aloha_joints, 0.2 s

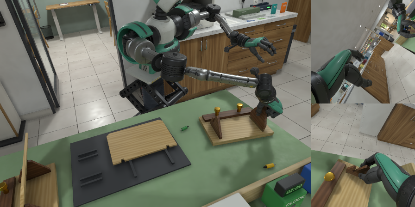R joints 97 22 -98 48 122 -61 -21, 647 -87 77, -34 12 -93, 70 70 -17, 5, tips 15 36 124, 23 56 125, 6 56 125, -11 42 56, -22 41 51. L joints 117 84 -123 129 -29 -28 94, 566 227 211, 79 -6 -61, -52 47 -71, 77, tips 15 -1 125, 24 -92 125, 6 -92 125, -10 -40 66, -21 -39 60. Torso joints 192. Base. Camera 774 -936 665, -54 64 -55, 79 60 -8
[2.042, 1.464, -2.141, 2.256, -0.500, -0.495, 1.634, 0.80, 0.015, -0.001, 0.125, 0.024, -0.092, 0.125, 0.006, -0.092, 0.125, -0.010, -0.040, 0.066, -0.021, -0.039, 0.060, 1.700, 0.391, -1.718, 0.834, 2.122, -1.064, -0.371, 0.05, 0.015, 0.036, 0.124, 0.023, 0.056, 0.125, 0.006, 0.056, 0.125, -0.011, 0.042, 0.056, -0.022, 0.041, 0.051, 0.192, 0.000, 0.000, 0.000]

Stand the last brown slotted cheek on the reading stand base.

[2.042, 1.465, -2.141, 2.256, -0.500, -0.495, 1.635, 0.80, 0.015, 0.000, 0.124, 0.024, -0.092, 0.125, 0.006, -0.093, 0.125, -0.010, -0.040, 0.066, -0.021, -0.039, 0.060, 1.688, 0.389, -1.714, 0.827, 2.121, -1.064, -0.387, 0.00, 0.019, 0.054, 0.117, 0.021, 0.045, 0.121, 0.005, 0.048, 0.121, -0.011, 0.043, 0.056, -0.021, 0.041, 0.052, 0.192, 0.000, 0.000, 0.000]
